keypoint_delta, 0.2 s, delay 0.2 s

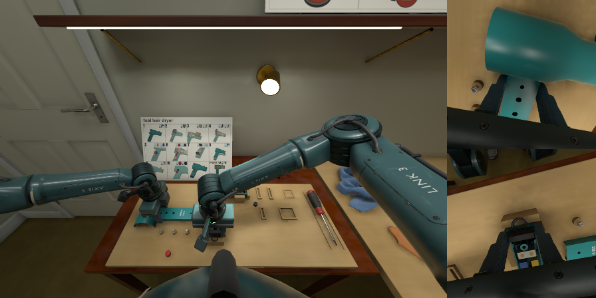R -28 493 210, 0 100 0, -100 0 0, 40. L -231 535 294, 0 100 0, 1 0 100, 44. Base. Head 0 38. Camera 1289, 0 61 79, 100 0 0

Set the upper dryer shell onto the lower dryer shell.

R502483500 L500485500500501490500501510
